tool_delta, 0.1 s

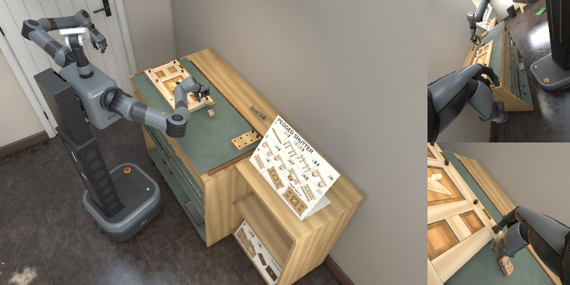R -76 1371 1510, 3 100 2, 58 -4 81, 10, tips 17 28 124, 25 65 125, 6 44 75, -13 40 67. L -724 1290 1865, 0 100 0, -83 0 55, 20, tips 17 -21 107, 26 -72 109, 6 -44 75, -13 -40 67. Base. Camera 2294, 0 76 65, 100 0 0

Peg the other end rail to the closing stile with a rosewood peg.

R444499500500499514501t500500500i501501499m500500499r500500500 L500500500500500500499t500500500i500501500m500501500r500500500 B500500500
